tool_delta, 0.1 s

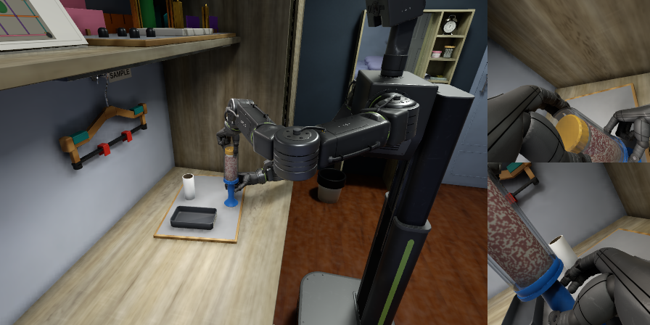R -42 555 882, -60 26 -76, -78 0 62, 31, tips 13 16 105, 20 59 106, 5 60 105, -8 34 55, -18 33 50. L -42 398 875, 0 100 0, 48 0 -88, 47, tips 13 -10 104, 20 -70 105, 5 -70 105, -8 -36 47, -18 -35 43. Base. Camera 634, 0 45 89, 100 -1 0

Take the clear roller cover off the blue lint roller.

R500500502500500500491t499505500i500494500m500495500r500501500l501499500 L500500500500500500485t503467491i498517497m500518495r500501500l500500500
